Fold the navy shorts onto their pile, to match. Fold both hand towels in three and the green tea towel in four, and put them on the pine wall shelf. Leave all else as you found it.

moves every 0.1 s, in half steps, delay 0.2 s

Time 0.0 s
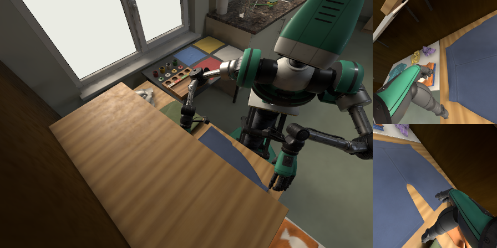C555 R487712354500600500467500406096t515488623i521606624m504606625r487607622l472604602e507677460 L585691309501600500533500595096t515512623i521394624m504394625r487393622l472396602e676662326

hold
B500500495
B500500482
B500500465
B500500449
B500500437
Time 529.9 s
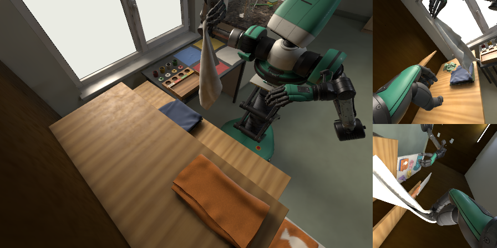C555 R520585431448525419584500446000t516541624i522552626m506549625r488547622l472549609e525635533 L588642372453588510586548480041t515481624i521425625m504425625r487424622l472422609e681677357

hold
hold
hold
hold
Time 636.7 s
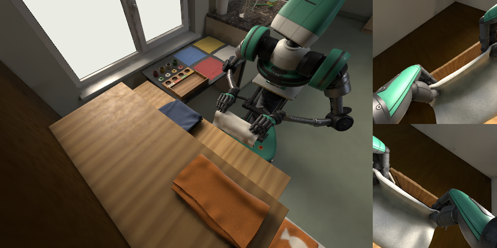C555 R539684395449527418490404474001t515536625i521553626m503552627r487547622l472549610e571710524 L572684365423527442525596512002t515463625i521445627m502447627r488454621l473451610e699705387

R470442482503500499500 L470440482
R474442484503500499500 L474440484501500498500
R478442485503500499500 L475440486503500499500
R479442488e433468475 L479438488503500499500e459484461
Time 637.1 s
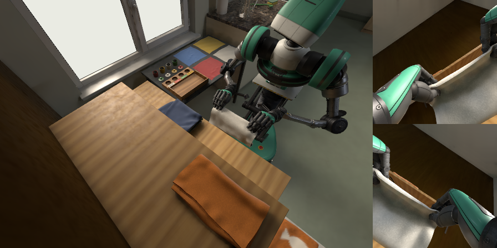C555 R533672391449529419489404473001t515536625i521552626m503552627r487547622l472549610e560709518 L566673361423529443526596513002t515463625i521445627m502447627r488454621l473451610e690705383

R479440488503500499500 L479438488e460478459
R481440489503500497500 L481438489501500498500
R481438489 L481438489
R480440490 L481438489503500499500
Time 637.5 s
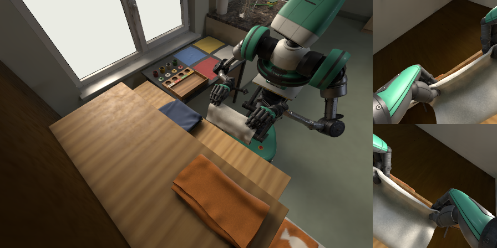C555 R528659388449530419488405472001t515536625i521552626m503552627r487547622l472549610e547702512 L561659358424531443528595515002t515463625i521445627m502447627r488454621l473451610e681702375

R480440490501500498500 L480438490503500499500
R480440490503500499500 L480438490503500499500
R480438490503500499500 L480436490
R480438490503500499500 L482436491503500499500e456464469
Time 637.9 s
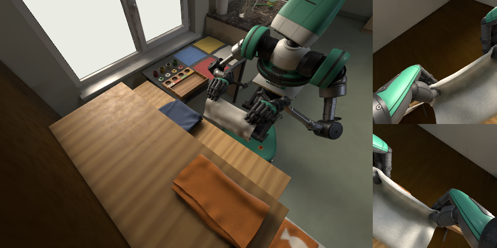C555 R524648386450532419486405471001t515536625i521552626m503552627r487547622l472549610e538695507 L557648356424533443529594516002t515463625i521445627m502447627r488454621l473451610e672697369

R482438491 L482436491
R482438491503500499500e465456474 L481436493501500498500
R482436491e467454475 L481436493501500498500
R481436493501500498500e470454476 L483436494503500499500
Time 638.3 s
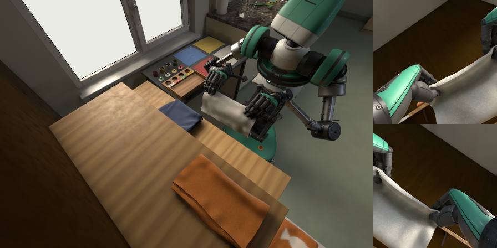C555 R520636384450533420486406470001t515536625i521552626m503552627r487547622l472549610e531687501 L553636354425534444529594517002t515463625i521445627m502447627r488454621l473451610e663690364

R483436494501500498500 L484436492503500499500
R483436494503500499500 L483434494
R485436494503500499500 L483436494501502498500
R483438494 L484436496503500499500
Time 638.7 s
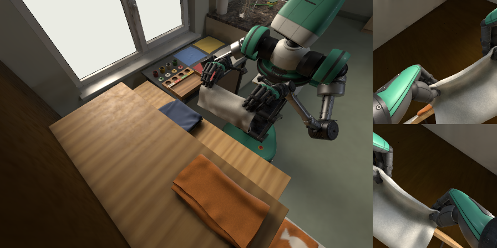C555 R516623382450535420484406469001t515536625i521552626m503552627r487547622l472549610e526678495 L549623352425536444531593518002t515463625i521445627m502447627r488454621l473451610e654681360

R484442496501500498500 L486440497503500499500
R488448498 L488448498e473458492
R492460499501500498500 L493460497
R494472498 L496472499500500500500m503517491
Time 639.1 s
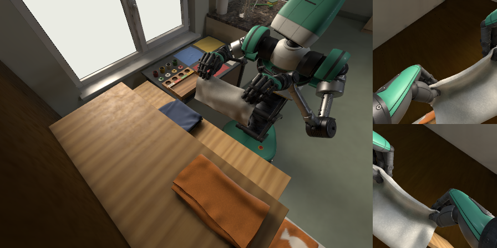C555 R513611381451536421483407467001t515536625i521552626m503552627r487547622l472549610e523671490 L546610351425537445532593520002t515463625i521445627m502447627r488454621l473451610e647673358

R498486499 L498486499
hold
hold
R500498500
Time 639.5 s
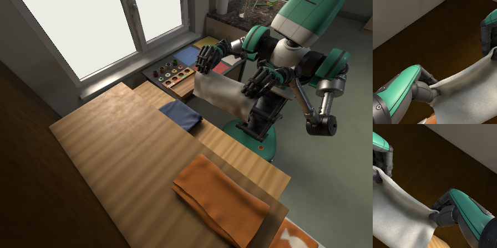C555 R512606381451537421483407467001t515536625i521552626m503552627r487547622l472549610e522668489 L545606350426538445532593520002t515464625i521445627m504448627r488454621l473451610e645670358

L502498501
hold
hold
R502500501 L502496501
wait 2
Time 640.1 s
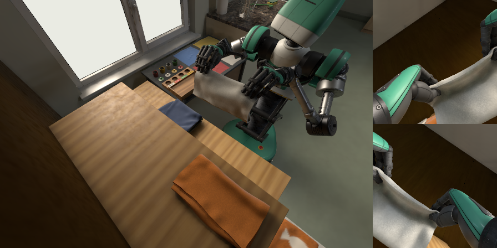C555 R512606381451537421483407467001t515536625i521552626m503552627r487547622l472549610e522668489 L545606350426537445532593520002t515464625i521445627m504448627r488454621l473451610e645670358

hold
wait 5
B502499500
B507497500
B513495500
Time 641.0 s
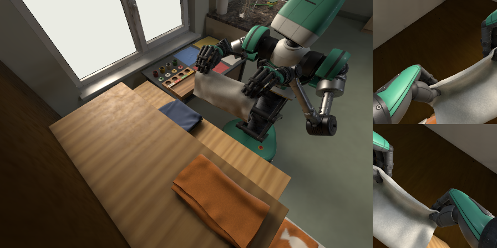C555 R512605381451537421483407467001t515536625i521552626m503552627r487547622l472549610e522668488 L545605350426537445532593519002t515464625i521445627m504448627r488454621l473451610e645670358

B519493499
B525491499
L496502499 B530489499
B534488500
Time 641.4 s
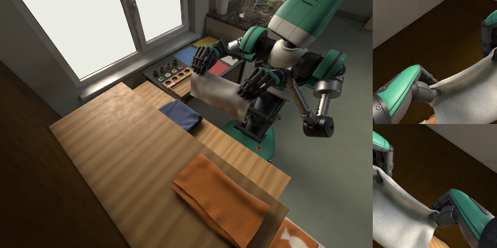C555 R505605378451537421483407467001t515536625i521552626m503552627r487547622l472549610e515668485 L538605347425537445532593519002t515464625i521445627m504448627r488454621l473451610e638670354

B536487500
B539486499
B540485499
B540485499
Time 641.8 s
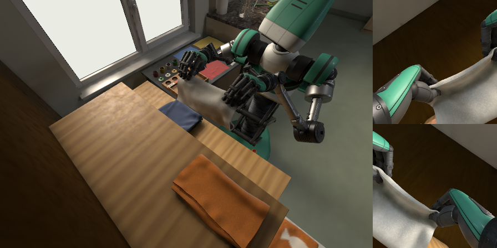C555 R491606371451537421483407467001t515536625i521552626m503552627r487547622l472549610e501668478 L524605340425537445532593519002t515464625i521445627m504448627r488454621l473451610e624670347

B539485499
B537486499
B534487500
B530489500
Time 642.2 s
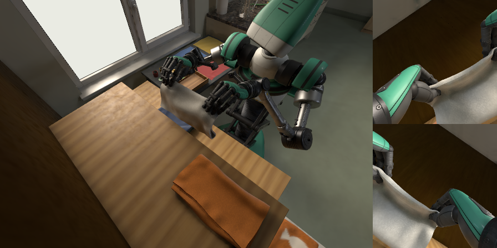C555 R475606363451537421483407467001t515536625i521552626m503552627r487547622l472549610e486668471 L508606333425538445532593519002t515464625i521445627m504448627r488454621l473451610e608670340

B526491499
B520493499
B514495500
B508497500
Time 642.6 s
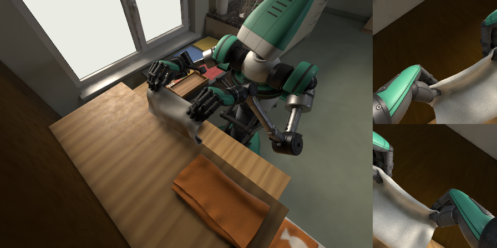C555 R465606358451537421482407467001t515536625i521552626m503552627r487547622l472549610e476668466 L497606328425538445532593519002t515464625i521445627m504448627r488454621l473451610e598670335

hold
R506496502
hold
hold
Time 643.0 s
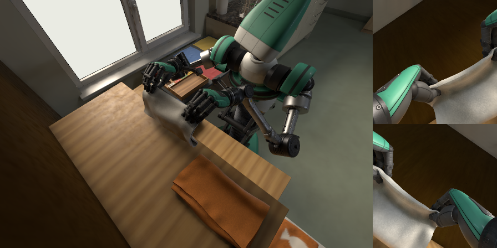C555 R463605358450537421483407467001t515536625i521552626m503552627r487547622l472549610e474668465 L496605327425537445532593519002t515464625i521445627m504448627r488454621l473451610e596670334

hold
hold
hold
hold
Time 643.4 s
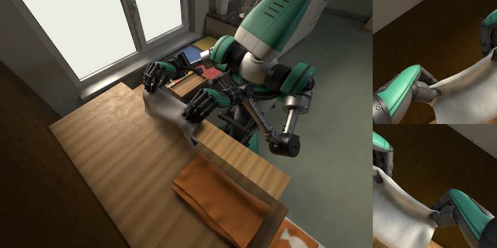C555 R463606357450537421483407467001t515536625i521552626m503552627r487547622l472549610e474668465 L496606327425538445532593519002t515464625i521445627m504448627r488454621l473451610e596670334

hold
hold
hold
hold
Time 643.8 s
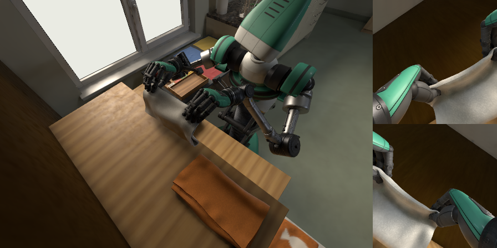C555 R463606358450537421483407467001t515536625i521552626m503552627r487547622l472549610e474668465 L496606327425537445532593519002t515464625i521445627m504448627r488454621l473451610e596670334

hold
hold
hold
hold
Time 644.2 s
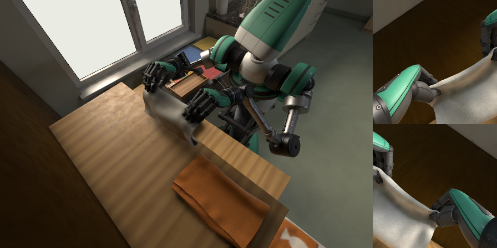C555 R463606358450537421483407467001t515536625i521552626m503552627r487547622l472549610e474668465 L496606327425537445532593519002t515464625i521445627m504448627r488454621l473451610e596670334

hold
hold
hold
hold
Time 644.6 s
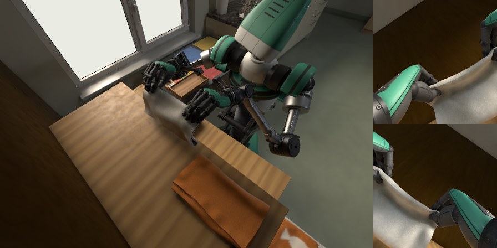C555 R463606358450537421483407467001t515536625i521552626m503552627r487547622l472549610e474668465 L496606327425537445532593519002t515464625i521445627m504448627r488454621l473451610e596670334

hold
hold
R496498494 L496498494
R490498488501500498500 L490498488
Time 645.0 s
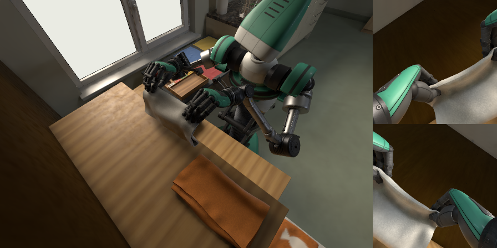C555 R463606358450537421483407467001t515536625i521552626m503552627r487547622l472549610e474668465 L496606327425537445532593519002t515464625i521445627m504448627r488454621l473451610e596670334

R481498478503500499500 L482498480503500499500
R474500473503500497500 L474500473503500497500
R468500467503500497500 L468500465503500497500
R465500461503500497500 L465500461503500497500
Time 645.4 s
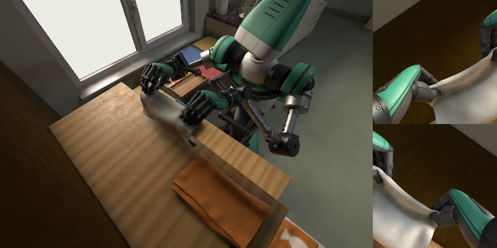C555 R460605354451539422482408466001t515536625i521552626m503552627r487547622l472549610e474667462 L493605323426539446533592520002t515464625i521445627m504448627r488454621l473451610e595668334

R462498458503500497500 L464498459506500496500
R462500458506498496500 L463498461
R462498460 L463498461503500497500
R463498463503500497500 L463500461503500497500
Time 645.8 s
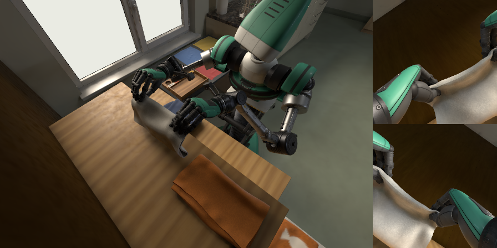C555 R452606345452542423479409463001t515536625i521552626m503552627r487547622l472549610e475664456 L485605315427543447536590523002t515464625i521446627m504448627r488455621l473451610e591665335

R463500461503500497500 L463500461503498497500e482474502
R463498461503500497500 L463500461503500497500
R462500458503500497500e504472472 L463500461503500497500
R462500460503500497500 L464500459503500497500
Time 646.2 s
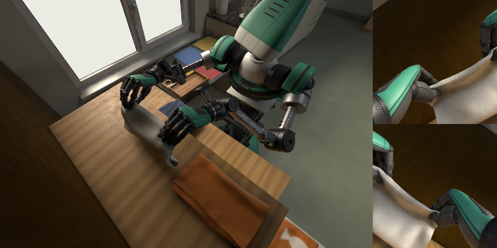C555 R445606337454545424478411460001t515536625i521552626m503552627r487547622l472549610e475660450 L477606307428546448538589525002t515464625i521446627m504448627r488455621l473451610e587660335

R463500461503500497500 L463500461503500497500
R463502461503500497500 L463502461503500499500
R462502460 L463502461503500499500
R462504460503500497500 L463504461503500497500
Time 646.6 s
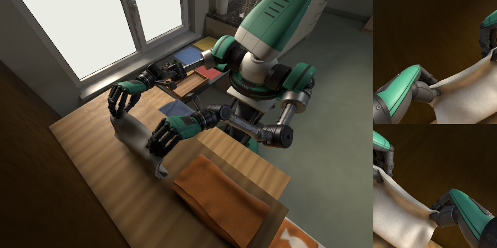C555 R437606329455549425476413458001t515536625i521552626m503551627r487547622l472549610e477654443 L470606298429548449540588527002t515464625i521446627m504448627r488455621l473451610e582654337

R462504460 L461502462503500497500
R464502459501500496500t507548472i496471485m502483491 L463502461
R467504462 L468502465503498499500
R471502468503500499500 L471504470
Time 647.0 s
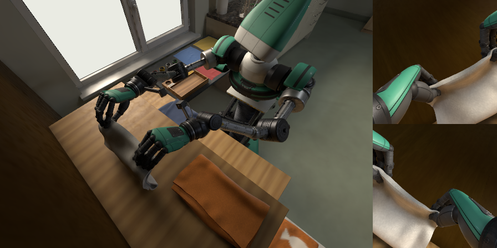C555 R429608320456551426474414456001t515536625i521552626m503551627r487547622l472549610e480648436 L462607290430551450542586529002t515464625i521446627m504448627r488455621l473451610e576646341

R479502475503500499500t506549471 L476502478503500499500
R487498484 L484500485
R492498493 L495498492
Rm502482490
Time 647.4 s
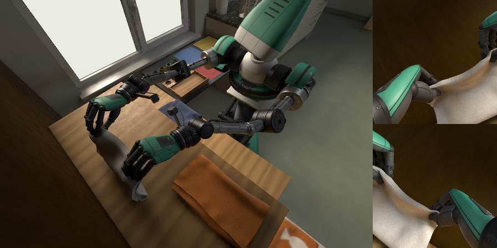C555 R424608315457552427473415455001t516536625i522552626m504551627r487547622l472549610e484641430 L457608285430552451542585531002t515464625i521446627m504448627r488455621l473451610e572639346

R500500500
hold
hold
hold
R501504503 L502504501
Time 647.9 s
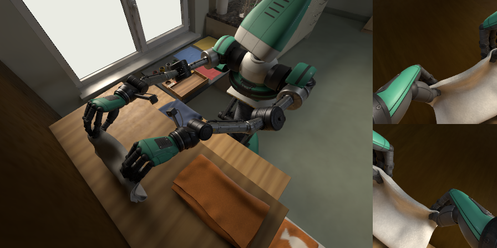C555 R424608315456552427473415455000t516536625i522552626m503550627r487547622l472549610e484641430 L457608284430552451542585531002t515464625i521446627m504448627r488455621l473451610e571638347

R501508503500502500500 L502508501
R499516502 L502514501
R502518501 L502518501
R503520503 L503520503498498499500
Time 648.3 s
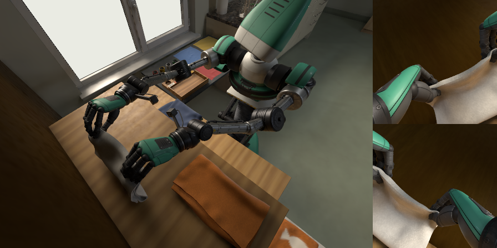C555 R424610315456552427473415455000t516536625i522552626m503550627r487547622l472549610e484643430 L457610284430552451542585531002t515464625i521446627m504448627r488455621l473451610e572640346

R508518507 L506520507
R511516515 L512516513
R518512520 L517514517
R519512522 L520512520
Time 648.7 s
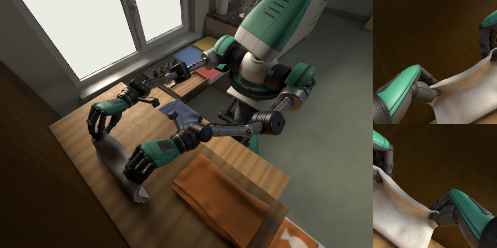C555 R425614316456552427473415456000t516536625i522552626m503550627r487547622l472549610e482648432 L458614286431552450542585530002t515464625i521446627m504448627r488455621l473451610e574646344

R522510521 L519510522503500499500
R518512522 L518510520
R518510520501500498500e489518524 L518510520e520520486
R518510520 L518510520
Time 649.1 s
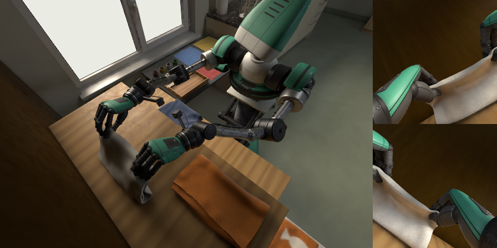C555 R429617320456552427473415456000t516536625i522552626m503550627r487547622l472549610e480654437 L462616290431553450543585531002t515464625i521446627m504448627r488455621l473451610e577653341

R520508520 L518508520
R520508520503500499500 L520508520
R518506522 L520508520501500498500
R518506520 L516508519
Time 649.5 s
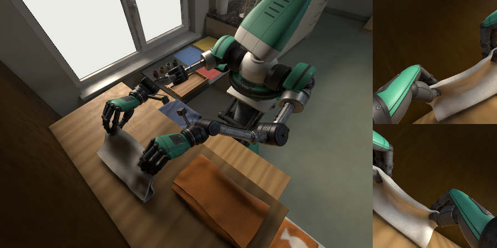C555 R432619324456553427472415456000t516536625i522552626m503550627r487547622l472549610e478658442 L465618293431553450543585531002t515464625i521446627m504448627r488455621l473451610e581657339

R517506517 L515504516
R512502513 L510504512
R508502507 L508500507503500499500
R505500504 L505500504
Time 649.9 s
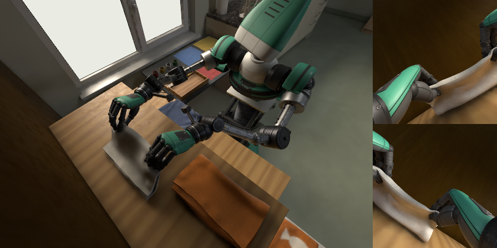C555 R436620327456553428472415455000t516536625i522552626m503550627r487547622l472549610e477661445 L469620297431553450543585531002t515464625i521446627m504448627r488455621l473451610e584660338

hold
hold
L499500502
hold
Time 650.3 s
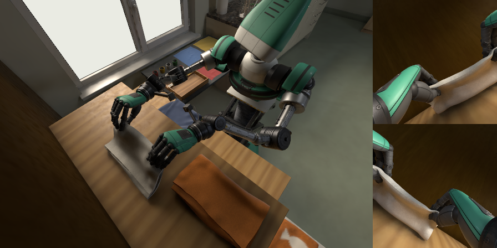C555 R437620328456553428472415455000t516536625i522552626m503550627r487547622l472549610e477661445 L469620298432554451544584532002t515464625i521446627m505448627r488455621l473451610e584661338

hold
hold
hold
hold
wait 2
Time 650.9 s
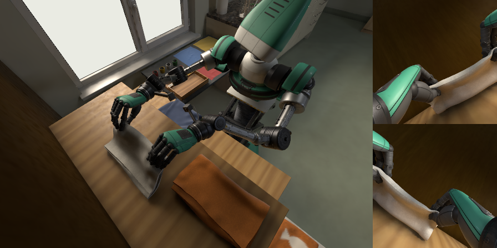C555 R436620328456553428472415455000t516536625i522552626m503550627r487547622l472549610e477661445 L469620298432554451544584532002t515464625i521446627m505448627r488455621l473451610e584661338

hold
hold
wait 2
R503500503 L503500503
R506502507 L506502507
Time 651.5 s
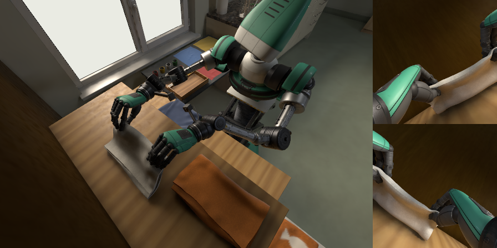C555 R436620328456553428472415455000t516536625i522552626m503550627r487547622l472549610e477661445 L469620298432554451544584532002t515464625i521446627m505448627r488455621l473451610e584661338

R509506510 L509506510
R512508513503500499500 L512508513
R513510516 L514510514
R516510519 L517510517
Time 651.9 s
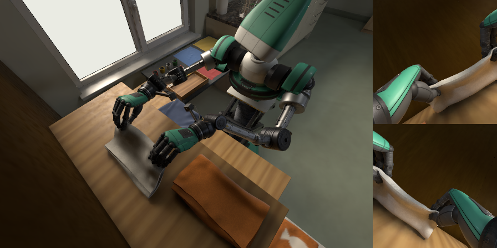C555 R438622330456554428471416454000t516536625i522552626m503550627r487547622l472549610e477663447 L471622300432554451544584532002t515464625i521446627m505448627r488455621l473451610e585663338

R516512519 L517512517
R516512519503498499500 L516512519503502499500
R517512517 L516512519
R517512517 L517512517
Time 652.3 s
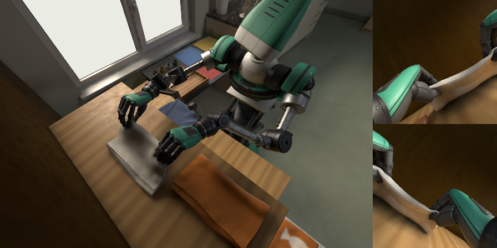C555 R441624333457555428471416454000t516536625i522552626m503550627r487547622l472549610e476665451 L474624303431554451544584532002t515464625i521446627m505448627r488455621l473451610e588666337

R517512517501500498500 L517512517501500498500
R517512517503500497500 L517512517503500497500
R517512517503500497500 L516512519503500497500
R516514519503500497500 L517514517503500497500
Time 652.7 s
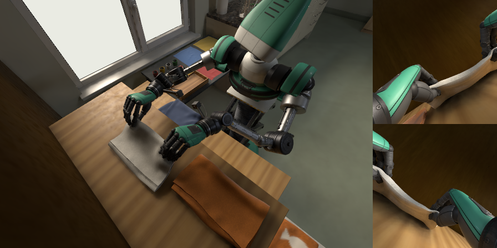C555 R445626337458556429470417453000t516536625i522552626m503550627r487547622l472549610e476668454 L477627307432556452545583533002t515464625i521446627m505448627r488455621l473451610e590670337

R516514519503500497500e494502521 L517514517503500497500e515506495
R517512517505500498500 L515512516503500497500
R517512517505500498500 L516512519503500497500
R517512517504500495500 L516512519504500495500
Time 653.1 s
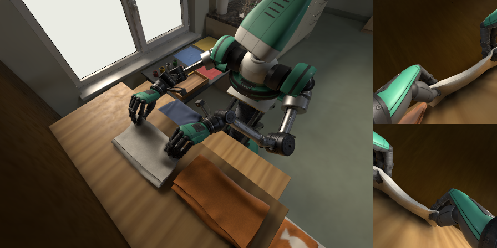C555 R448629341459558430469419451000t516536625i522552626m503550627r487547622l472549610e476669458 L481629310433558454546582535002t515464625i521446627m505448627r488455621l473451610e593672336

R515510516504500495500 L515510516504500495500
R513506516 L514506514504500495500
R510504512503498497500 L511506511503500497500
R508504507503498497500 L508504507503500497500
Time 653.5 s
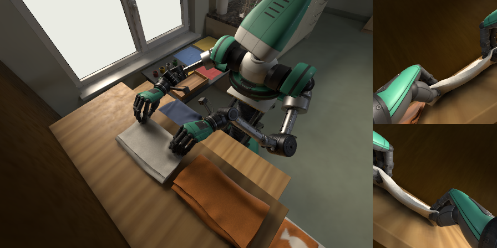C555 R451632344460561431467421449000t516536625i522552626m503550627r487547622l472549610e475670461 L484632314434561455549579536002t515464625i521446627m505448627r488455621l473451610e595673336

R505502504
L501498503
hold
hold
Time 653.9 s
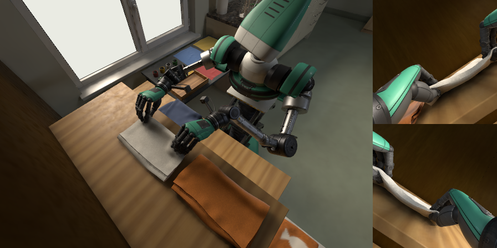C555 R452632345461562432466422448000t516536625i522552626m503550627r487547622l472549610e475670462 L485632315435562456550578537002t515464625i521446627m505448627r488455621l473451610e595673336

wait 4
Rt505545475i496475487m502487492r500502500l500502500 L499500502t506456476i497527487m501514492r500501498l499498500
Rt502524489i498494497m501499496r500508500l499509501 Lt502476490i499511495m500502496r499492500l498492501
Rt499499498i499509499m500516500r499518500l499521501 L500500500t500501498i500491500m501487500r499481501l498484501
Rt498488499i499515499m499514499r500515500l500522500 Lt500511499i499487499m502485499r499479501l500484500
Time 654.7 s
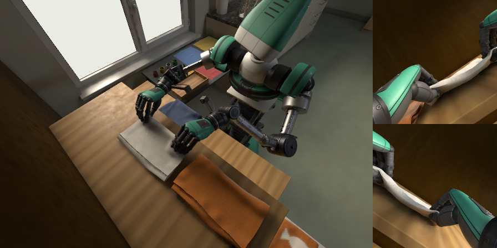C555 R452632345461562432466422448001t517537625i522553627m506552627r487549622l472551610e475670462 L485632315435562456550578537003t515464625i521445627m501448627r488453620l472449610e595673336

Rt499486500i499515499m500515499r501509499l501513499 Lt500513499i499483499m502486498r501484500l501489499
Rt500486500i499512499r501507500 Lt500513500i499489498l501494499
Rt500495500i500503499m500503499l501500499 Lt500504500i500497499m501497500r500497500l501495499
Rt500500501i500498500 Li500502500m500501501
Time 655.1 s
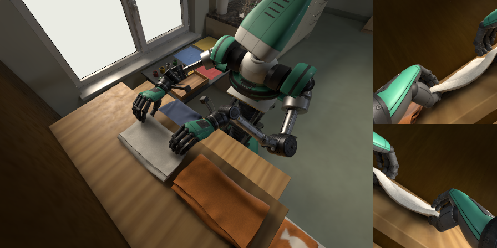C555 R452632345462562432466422448032t515523624i521571625m504569625r488566622l472571610e475670462 L485633315435562456550578538032t515476624i521429625m504430625r488431621l472432609e595673336

Rt500502500m500499500 Lt500498500
Rt500502500 Li500502500
hold
hold
hold
